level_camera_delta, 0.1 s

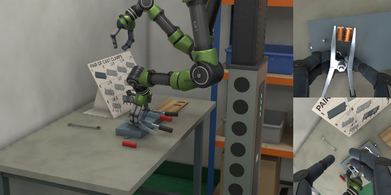R -125 381 2192, -26 97 1, 87 23 44, 27, tips 0 -23 146, 12 22 146, -12 21 146. L -33 688 1990, -15 99 6, 56 3 83, 36, tips 0 26 145, 12 -27 146, -12 -28 147. Base. Camera 1549, 0 28 96, 100 0 0

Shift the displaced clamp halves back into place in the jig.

R500500500500500500499t500500500i500500500m500499500 L500500500500500500484t500469486i500525491m500526491 B500500500
